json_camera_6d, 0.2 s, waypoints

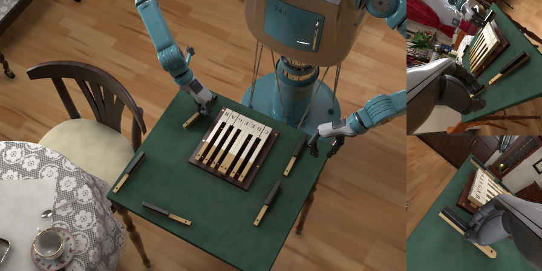R -2 -93 1860, 4 49 87, 74 57 -35, 7, tips 15 34 125, 21 57 125, 4 56 124. L 354 50 1660, -14 77 63, 98 20 -3, 22, tips 15 -28 124, 21 -66 125, 5 -65 125. Base. Camera 2406, -4 -49 -87
{"right": {"position": [-0.002, -0.093, 1.860], "rotation": [0.667, -0.662, 0.342, 0.744, 0.569, -0.349], "gripper": 0.007, "thumb": [0.015, 0.034, 0.125], "index": [0.021, 0.057, 0.125], "middle": [0.004, 0.056, 0.124]}, "left": {"position": [0.354, 0.050, 1.660], "rotation": [0.150, -0.609, 0.779, 0.979, 0.202, -0.030], "gripper": 0.022, "thumb": [0.015, -0.028, 0.124], "index": [0.021, -0.066, 0.125], "middle": [0.005, -0.065, 0.125]}, "base": [0.000, 0.000, 0.000]}

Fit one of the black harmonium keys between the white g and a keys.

{"right": {"position": [-0.002, -0.093, 1.860], "rotation": [0.667, -0.662, 0.342, 0.744, 0.569, -0.349], "gripper": 0.000, "thumb": [0.016, 0.047, 0.121], "index": [0.020, 0.050, 0.122], "middle": [0.004, 0.050, 0.121]}, "left": {"position": [0.354, 0.050, 1.660], "rotation": [0.150, -0.609, 0.779, 0.979, 0.202, -0.031], "gripper": 0.022, "thumb": [0.015, -0.028, 0.124], "index": [0.021, -0.066, 0.125], "middle": [0.005, -0.065, 0.125]}, "base": [0.000, 0.000, 0.000]}
